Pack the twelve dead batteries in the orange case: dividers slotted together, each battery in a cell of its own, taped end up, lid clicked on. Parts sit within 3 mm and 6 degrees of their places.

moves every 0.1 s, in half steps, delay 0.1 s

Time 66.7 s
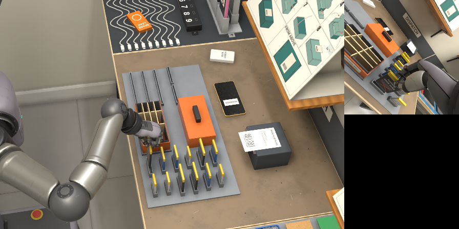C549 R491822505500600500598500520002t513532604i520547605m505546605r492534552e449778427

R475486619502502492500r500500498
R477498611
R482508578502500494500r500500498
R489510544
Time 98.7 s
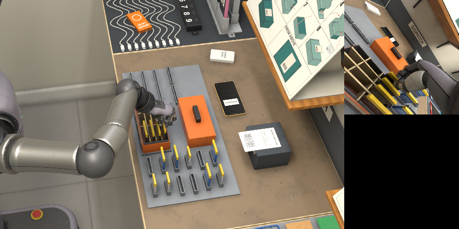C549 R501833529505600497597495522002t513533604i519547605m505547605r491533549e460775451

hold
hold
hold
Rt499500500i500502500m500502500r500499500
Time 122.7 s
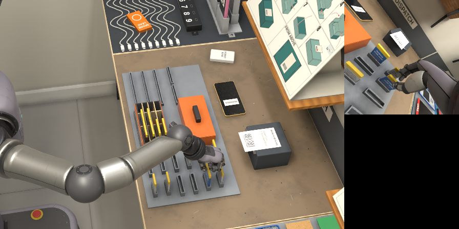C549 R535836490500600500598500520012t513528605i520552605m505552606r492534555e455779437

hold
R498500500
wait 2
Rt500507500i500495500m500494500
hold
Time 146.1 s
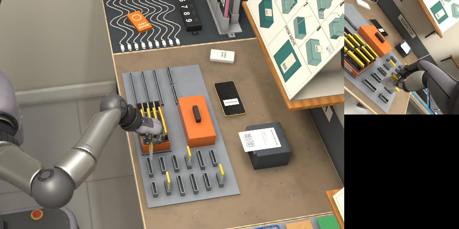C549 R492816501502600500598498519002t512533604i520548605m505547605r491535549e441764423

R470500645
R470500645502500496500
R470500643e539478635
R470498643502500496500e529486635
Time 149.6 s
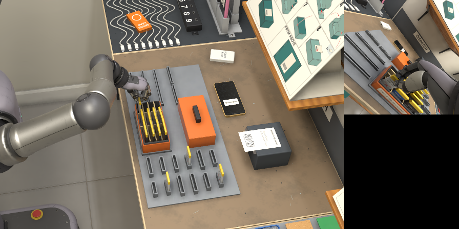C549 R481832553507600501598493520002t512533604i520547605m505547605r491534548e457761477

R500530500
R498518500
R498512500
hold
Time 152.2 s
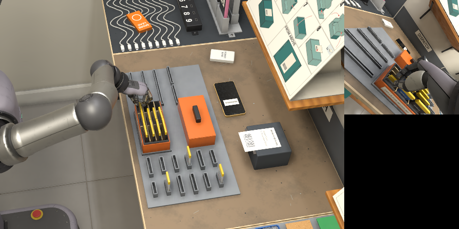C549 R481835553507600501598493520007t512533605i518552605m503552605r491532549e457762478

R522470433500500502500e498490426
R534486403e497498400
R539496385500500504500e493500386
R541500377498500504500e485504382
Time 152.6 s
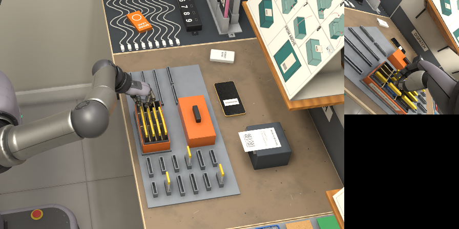C549 R485829544506600501598494520007t512533605i518552605m503552605r491532549e457760467

R541500375e477508381
R541498375498500504500e471514385
R541498375e463518387
R543498375498500504500e459522393
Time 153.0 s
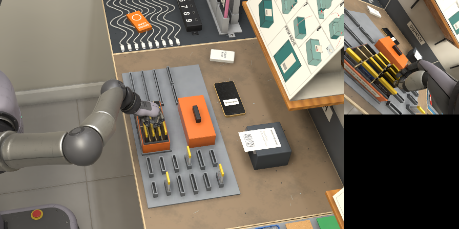C549 R492829523504600501598496520007t512533605i518552605m503552605r491532549e454761447

R543500375
R543502377
R541512377498500502500
R537520391498500504500
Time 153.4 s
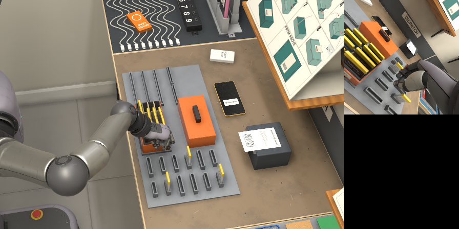C549 R499829502502600501598498520007t512533605i518552605m503552605r491532549e446765430

R530528411
R519528442
R509518470
hold
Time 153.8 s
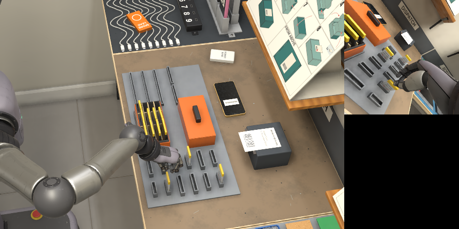C549 R505833486500600500598500520007t512533605i518552605m503552605r491532549e440770420

hold
hold
R500504502t500494500i502499500m502499500r500501505
R500508502
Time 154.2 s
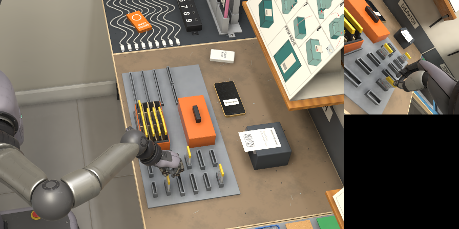C549 R505835484500600500598500520007t512533605i518552605m503552605r491532549e440770420

R500518502
R498522504r500501503
R498522504
R498518502
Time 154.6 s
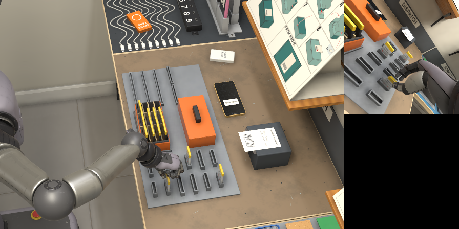C549 R505838484500600500598500520012t512527605i520551605m505552605r491533555e441771420

hold
hold
R500500502
hold
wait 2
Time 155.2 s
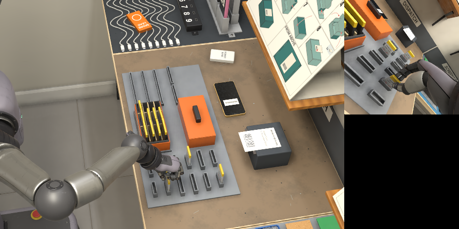C549 R505840484500600500598500520012t512527605i520551605m505552605r491534555e441772420

Rt501506500i500495500m500495500
hold
Rt500506500i500495500m500495500
Rt500504500i500494500m500495500
R498486502t500504498i499498499m500499499
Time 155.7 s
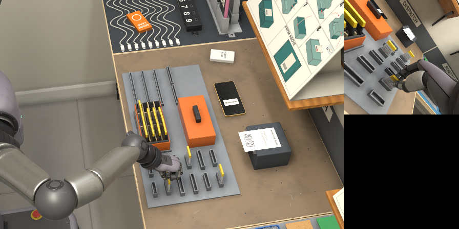C549 R505840484500600500598500520004t513531605i520547606m505548605r491534555e441772421

R498466502t501509497i499497498m500498498r500500499
R498434502t501512496i499497498m499497498r500500497e486488492
R496398506i499496498m499496498
R491384526i499495498
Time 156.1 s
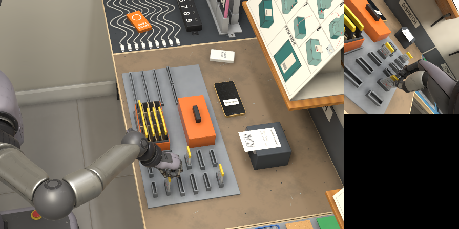C549 R505835484500600500598500520002t513532605i520547605m506547605r491534554e440770420

R482390560500500498500t501509497m500495498r500500498
R472420597r500500498
R467454623500502498500
R463482637500502496500r500500498
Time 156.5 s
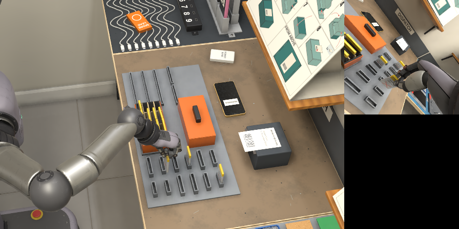C549 R502817494501600500598499520002t512533605i520547605m505547605r491534551e442761427

R462496641e549462603
R462500643502500496500r500501498
R460500641
R460498643502500496500
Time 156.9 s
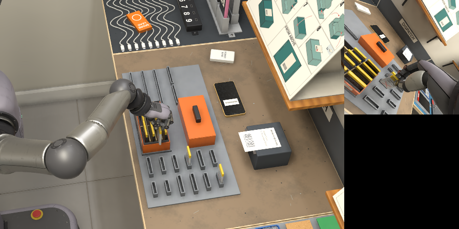C549 R497816514503600500598497519002t512533605i520547605m505547605r491534550e448756440

R460498643502500496500t502509497r500501498
R460498641
R461500635502500496500
R467500613
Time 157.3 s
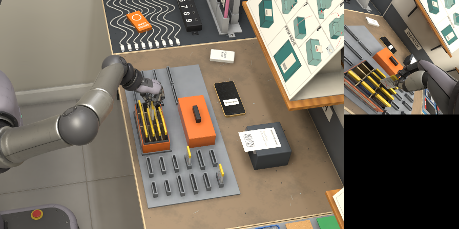C549 R491816538505600501598495519002t513532605i520547605m505547605r491535547e452752461

R476500579
R487508542
R494524518
R498540506
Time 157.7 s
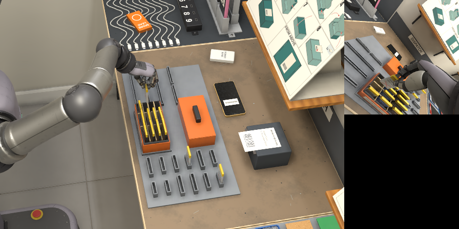C549 R487816553506600501598494518002t513532605i520547605m505547605r491535547e452752476

R498550502
R498544500
hold
R498510500
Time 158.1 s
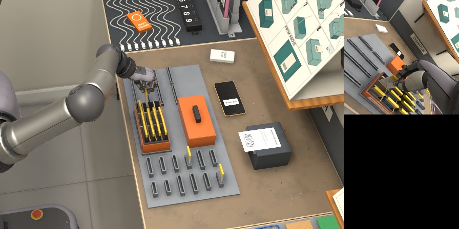C549 R487823554506600501598494519002t513532605i520547605m505547605r491535547e454755478

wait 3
Rr500499501
hold
hold
Rr500499500
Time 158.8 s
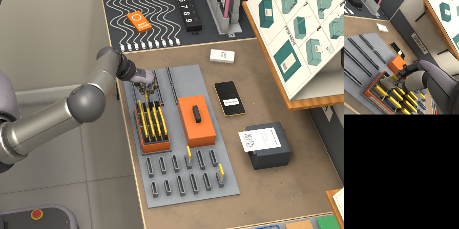C549 R487825554506600501598494519002t513532605i520547605m505547605r491534548e454755478

Rr500499500
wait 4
R498500500496500500500
R498500500494502500500
R498502500
R498506500
R498512500e506512500
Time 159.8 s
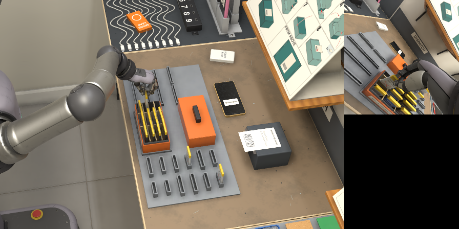C549 R486825554506600499598494518002t513532605i520547605m505547605r491534548e454755479

R498520500
R498530500
R498540500
R498548500
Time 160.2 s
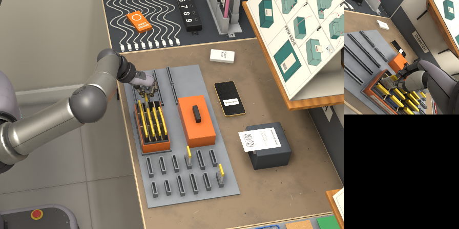C549 R486829554506600499598495518002t513532605i520547605m505547605r491534548e455757479

R500548502
R500540502
R498530500
R498518500
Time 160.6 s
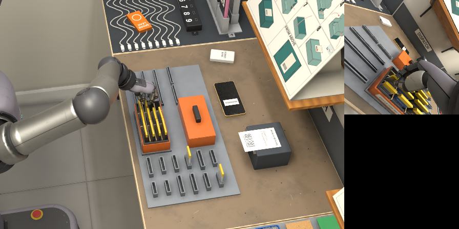C549 R487836554506600498598495518002t513532605i520547605m505547605r491534548e456761481

R498510500
hold
hold
R498500500
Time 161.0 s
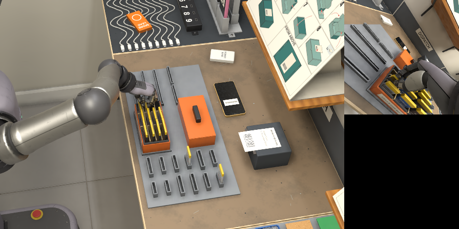C549 R487838554506600499598495518002t513532605i520547605m505547605r491534548e456762482

hold
hold
hold
Rt500499500i500502500m500502500r500499501
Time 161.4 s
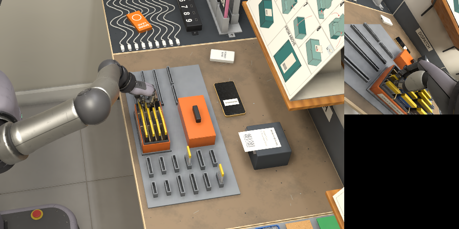C549 R486839554506600499598495518002t513532605i520547605m505547605r491534548e457762482

Rt501500500
Rt500501500m501502500
Rt500501500i500502500m501502500r500499501
Ri500502500m501502500
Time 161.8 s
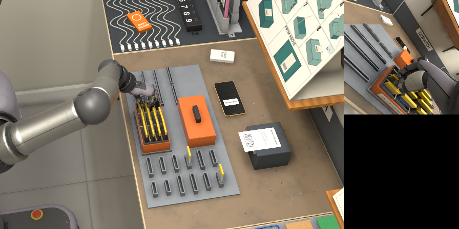C549 R486839554506600499598495518005t513532605i520549605m506549605r491533549e457762482

Rm500502500
hold
Ri499501500m499501500
hold
Ri499501500
Ri499501500m499500500
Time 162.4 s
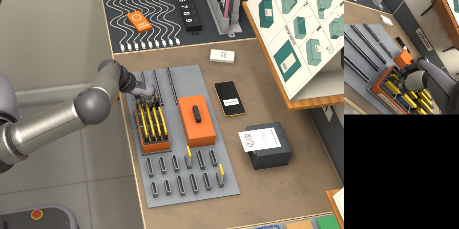C549 R486839554506600499598495518007t513532605i519552605m506552605r491532549e457762482

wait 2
R498480500i499500500m499500500
R500462500
R504448494
R512448484m499500500
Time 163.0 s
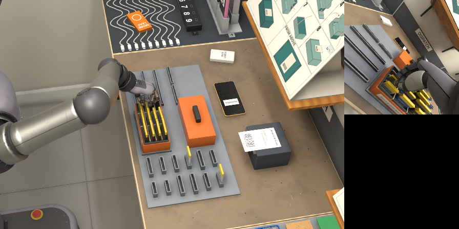C549 R487835554506600499598495518007t513532605i518552605m504552605r491532549e456760481

R531462457500500502500
R550478431
R568492408500498504500
R573498400500498504500
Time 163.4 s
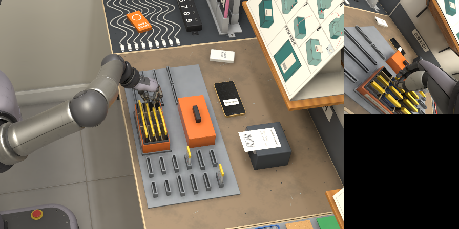C549 R491829548505600499598495518007t513532605i518552605m503552605r491532549e456758475

R577498396500498504500
R579498396502500504500
R579498394e496522414
R577500394502500504500
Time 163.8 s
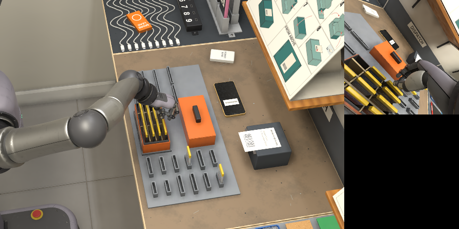C549 R504829531503600499598498519007t513532605i518552605m503552605r491532549e456759460

R575506398
R570512406500498502500
R552524431
R533530455
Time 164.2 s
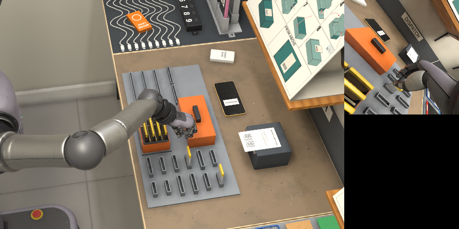C549 R516830514501600500598499519007t513532605i518552605m503552605r491532549e455763448

R514526482
R504514494
R500502500500500500500
hold
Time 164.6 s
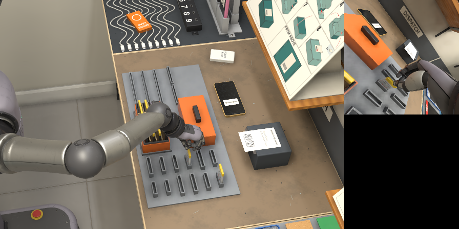C549 R521835508501600500598499520007t513532605i518552605m503552605r491532549e455766445

R498498502
hold
hold
hold
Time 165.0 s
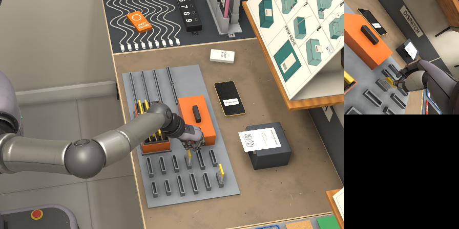C549 R521835508500600500598500520007t513532605i518552605m503552605r491532549e455766445

hold
hold
hold
hold
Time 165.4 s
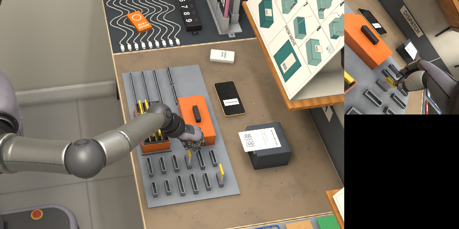C549 R521835508500600500598500520007t513532605i518552605m503552605r491532549e455766445

hold
R498508502t500495500i502499500m502500500r500502506
R498518502
R498526502
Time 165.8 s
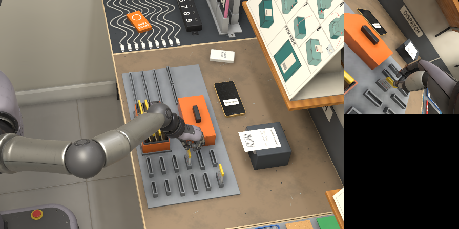C549 R521835508500600500598500520009t513530605i519552605m504552605r491532552e455766445

R498526502
R498518502
hold
hold
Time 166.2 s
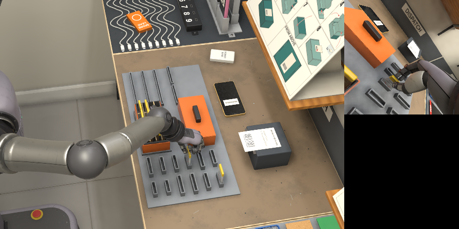C549 R521839508500600500598500520012t513527605i520551605m505552605r491534555e456768446

hold
Rt500506500i500496500m500495500
Ri500495500
Rt500507500i500495500m500494500
Rt500506500i500494500m500494500
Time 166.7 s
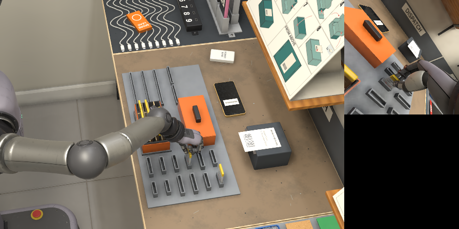C549 R521840508500600500598500520004t513531605i520548606m505548606r491534555e456768446

Rt500505498i500498499m500498499
Rt501509496i499497498m500497497r500500499
R498496500t501513495i499496498m500496497r500500497
R498478500t501511495
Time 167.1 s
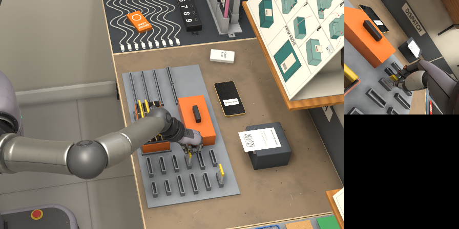C549 R521840508500600500598500520002t513532605i520547605m505547605r491534555e456768446

R498454502t501511496m499495498
R496418504t501510497i498494498r500500498
R492390510
R477384533
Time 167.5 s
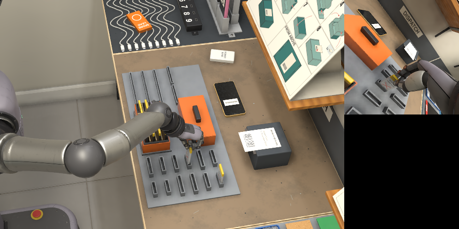C549 R521831509500600500598500520002t513533605i520547606m505547605r491534552e455766446

R459398559500500498500r500500498
R442434589e495462544
R431466608500500496500e504470560
R425488616500500496500r500501498e506476572
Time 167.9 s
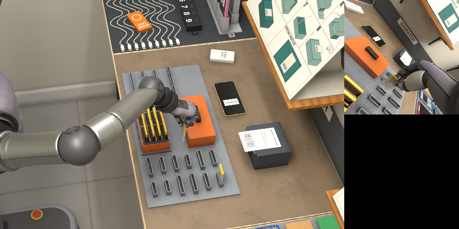C549 R514816518501600501598499520002t513533605i520547606m505547605r491534550e452758448

R423496620e504478582
R423498620502502496500e502480588
R423498620502500496500
R427500612502500494500r500501499
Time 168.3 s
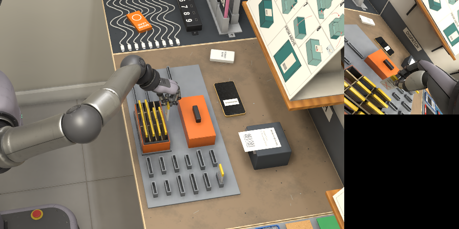C549 R501815540504600501598496519002t513533605i520547606m505547605r491535548e453753465

R433500602
R450500573
R469502545
R487518520
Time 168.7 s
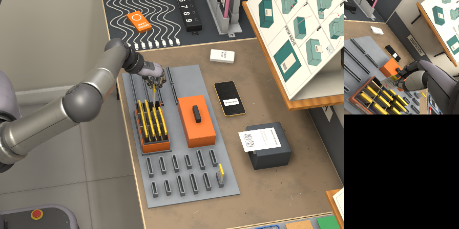C549 R492816554506600501598494519002t513533605i520547606m505547605r491536547e452752477

R496534506
R498546502
R498548500
R498534500
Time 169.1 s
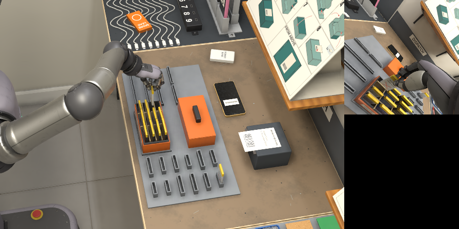C549 R491822555506600501598494519002t513533605i520547606m505547605r491536547e453754479

R498518500
hold
hold
hold
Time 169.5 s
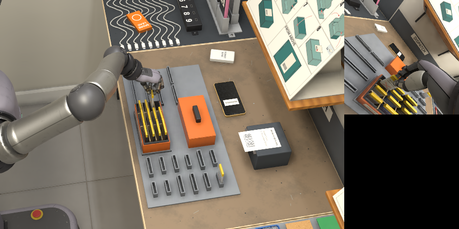C549 R491825555506600502598494519002t513533605i520547606m505547605r491536547e454755479

Rr500499500
hold
hold
R498498500500502498500r500499500
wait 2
R498498502500500500500
hold
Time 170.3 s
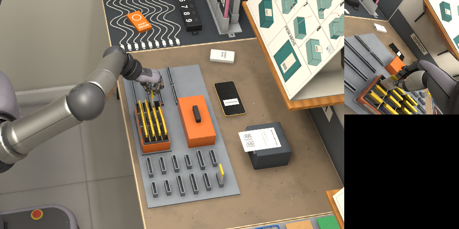C549 R491825555506600501598493519002t513533605i520547606m505547605r491534547e453755479

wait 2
R498502498502498498500
R496506498504496496500
R496514498
R498520500504498498500
